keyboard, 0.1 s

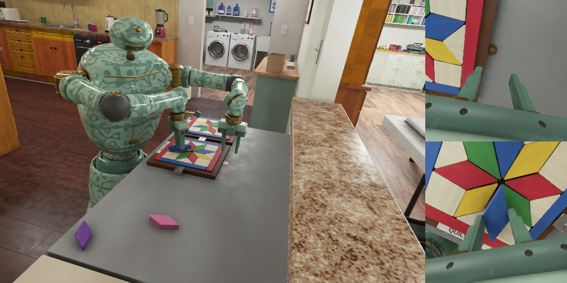R -100 534 1066, 9 100 1, 50 -3 -87, 40. L 114 508 1008, -1 100 -1, 97 1 -26, 46. Base. Camera 592, 4 43 90, 100 -8 0

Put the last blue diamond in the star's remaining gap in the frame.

R> d1 f1 x40
